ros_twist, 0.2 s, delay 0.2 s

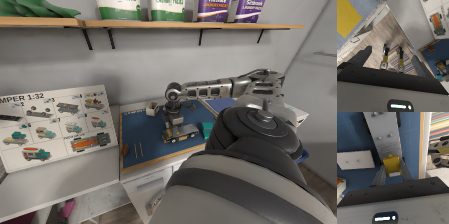R 277 -418 70, 0 0 -100, -79 61 0, 38. L 457 102 344, 0 0 -100, 0 -100 0, 110. Base. Head -58 36. Camera 86 -74 469, 43 -69 -59, -85 -53 0

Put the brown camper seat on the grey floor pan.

right_twist: {linear: {x: 0.000, y: 0.000, z: 0.000}, angular: {x: 0.00, y: 0.00, z: 0.00}}
right_gripper: {position: 0.050}
left_twist: {linear: {x: 0.000, y: 0.000, z: 0.000}, angular: {x: 0.00, y: 0.00, z: 0.00}}
left_gripper: {position: 0.110}
cmd_vel: {linear: {x: 0.000, y: 0.000}, angular: {z: 0.00}}
head: {pan: 0.00, tilt: 0.00}
